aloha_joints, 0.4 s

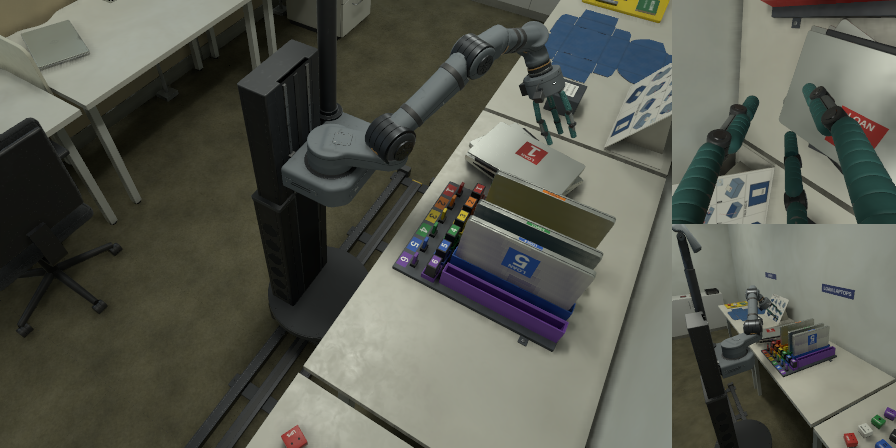R joints -21 -46 52 55 -64 83 -82, 576 461 222, 61 -12 -78, -56 -77 -31, 60. Torso joints 759. Base. Camera 583 -812 1192, -32 52 -79, 85 53 0
[-0.363, -0.803, 0.904, 0.957, -1.120, 1.444, -1.434, 0.47, 0.759, 0.000, 0.000, 0.000]

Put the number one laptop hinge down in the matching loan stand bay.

[-0.289, -0.780, 1.133, 0.840, -1.213, 1.260, -1.301, 0.47, 0.759, 0.000, 0.000, 0.000]
